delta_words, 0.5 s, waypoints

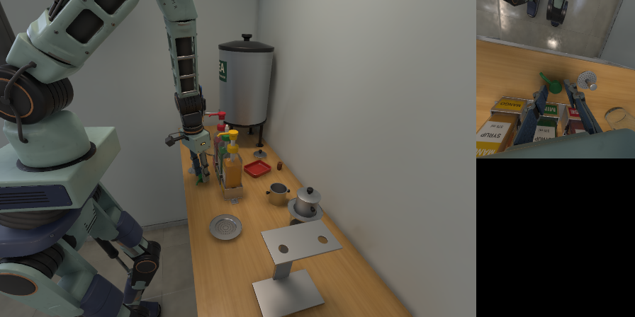R -118 475 669, 9 99 8, -66 0 75, 41. Base. Camera 510, 2 52 86, 100 -4 0

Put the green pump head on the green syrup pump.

R close 26 B500500500
